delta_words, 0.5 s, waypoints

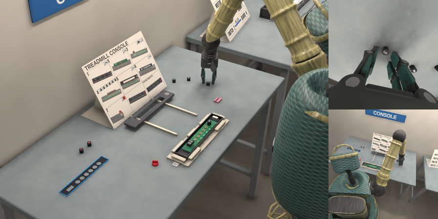R 220 1139 1912, 3 98 20, -99 0 12, 34. Base. Camera 1171, 0 57 82, 100 0 0

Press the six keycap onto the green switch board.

R right 0 tipaway 0 close 34
